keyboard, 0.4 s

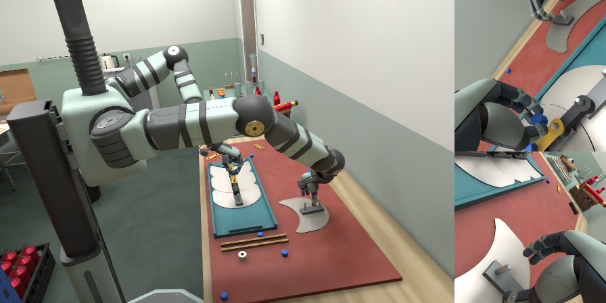R 206 564 790, 0 100 0, -18 0 98, 48, tips 12 9 105, 20 70 106, 5 70 106, -8 34 55. L -33 531 949, 0 100 0, -99 0 -11, 8, tips 13 -29 104, 21 -51 105, 5 -50 105, -9 -36 47. Base. Camera 1434, -4 43 90, 99 10 0

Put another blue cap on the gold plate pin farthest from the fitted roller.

L> a2 f17 k2 x8
